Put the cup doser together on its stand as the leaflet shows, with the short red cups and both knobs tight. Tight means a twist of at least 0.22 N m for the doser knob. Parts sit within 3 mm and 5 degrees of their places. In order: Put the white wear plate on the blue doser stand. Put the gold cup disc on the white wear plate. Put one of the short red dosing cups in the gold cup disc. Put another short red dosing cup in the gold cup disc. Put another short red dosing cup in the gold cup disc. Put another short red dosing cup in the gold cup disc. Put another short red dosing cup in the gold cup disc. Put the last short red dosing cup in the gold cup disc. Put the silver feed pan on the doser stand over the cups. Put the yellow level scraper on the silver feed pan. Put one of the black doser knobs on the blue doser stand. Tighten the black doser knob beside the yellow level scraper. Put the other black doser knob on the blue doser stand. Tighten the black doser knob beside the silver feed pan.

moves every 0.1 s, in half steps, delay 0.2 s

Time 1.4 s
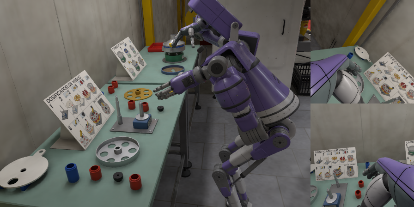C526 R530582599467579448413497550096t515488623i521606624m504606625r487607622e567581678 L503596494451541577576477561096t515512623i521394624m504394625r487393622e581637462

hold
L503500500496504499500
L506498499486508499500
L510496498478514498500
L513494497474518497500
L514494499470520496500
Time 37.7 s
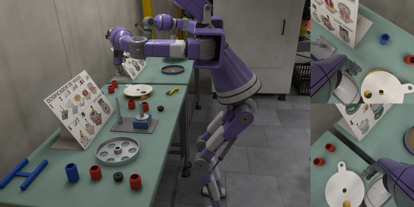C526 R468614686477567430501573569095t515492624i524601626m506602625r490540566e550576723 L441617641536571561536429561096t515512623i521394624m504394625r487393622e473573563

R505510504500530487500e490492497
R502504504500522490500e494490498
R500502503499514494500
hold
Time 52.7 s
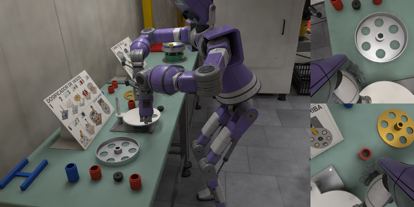C526 R462646588505575434484566574053t515513625i524581625m506581625r490541566e482581670 L472642524484570570493429570030t515476624i521430626m504431626r487430621e539585467

R493502609527496512500 L557448422
R493504609527496512500 L559456416
R492506613528496513500 L561462413
R492506610528496513500 L560462415
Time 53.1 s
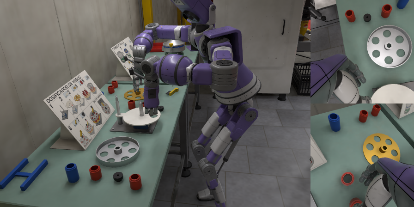C526 R460645611500586449477550584054t515513625i524581625m506581625r490541566e489576682 L481628512484570570493429570030t515476624i521430626m504431626r487430621e552579464

R492506610528496513500 L561462413
R492506610527496512500e549494548 L560464412
R492506613528496513500 L561464413e572500507
R493508611528496513500 L558464418
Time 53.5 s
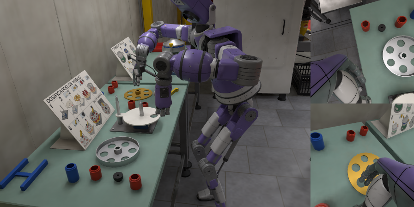C526 R458646635493594466470530591054t515513625i524581625m506581625r490541566e498576692 L493620494484570570493429570030t515476624i521430626m504431626r487430621e571576463

R494518604529496511500 L549470431
R494530591527496512500 L536480450
R496542559521496509500 L519488471
R499546520513498506500
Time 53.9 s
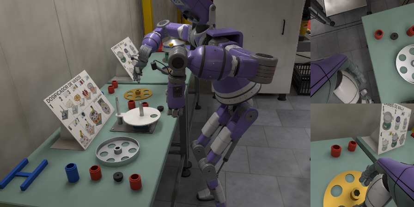C526 R457648656487598483466512593054t515513625i524581625m506581625r490541566e509576701 L503614479484570570493428570030t515476624i521430626m504431626r487430621e584576465

R499532502
hold
hold
hold
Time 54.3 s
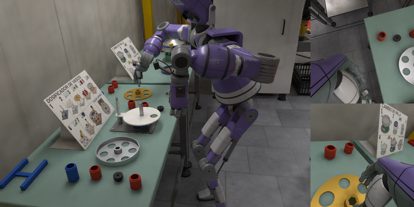C526 R456656663483598493464501593054t515513625i524581625m506581625r490541566e510580702 L506612476485570570493429570030t515476624i521430626m504431626r487430621e586576465

R498520499
R497542497
R497554497502500501500e479514485
R497552497e479512485
